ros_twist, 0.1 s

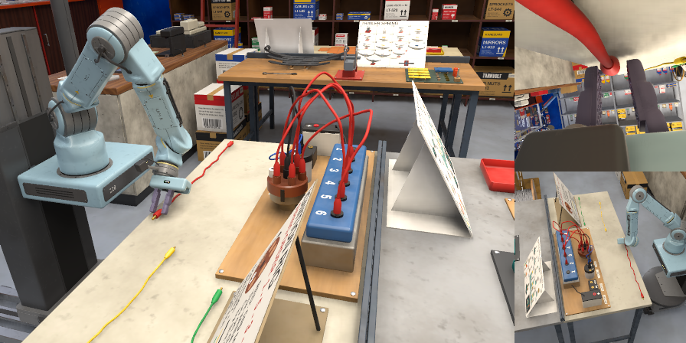R 393 -157 19, -2 -71 -71, 100 -4 1, 23. Base. Camera 943 -998 575, -27 86 -43, 96 29 -3

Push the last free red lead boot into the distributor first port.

twist: {linear: {x: 0.004, y: -0.001, z: -0.008}, angular: {x: 0.00, y: 0.00, z: 0.00}}
gripper: {position: 0.023}
cmd_vel: {linear: {x: 0.000, y: 0.000}, angular: {z: 0.00}}
